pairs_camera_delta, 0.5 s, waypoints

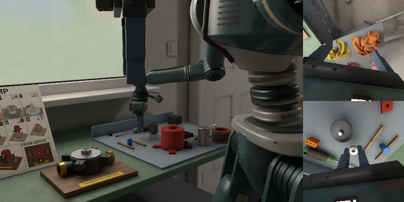R -48 116 1282, -1 98 18, -13 17 -98, 23. L -25 -41 399, 0 99 17, 12 17 -98, 110. Base. Camera 393, 0 -99 -17

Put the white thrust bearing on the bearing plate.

R: position x=-84 y=-11 z=-183 rotation rx=-0.3 ry=-8.6 rz=-1.8 grip=-5 | L: position x=+0 y=+0 z=+0 | base forward=+0 left=+0 turn_left=+0.0
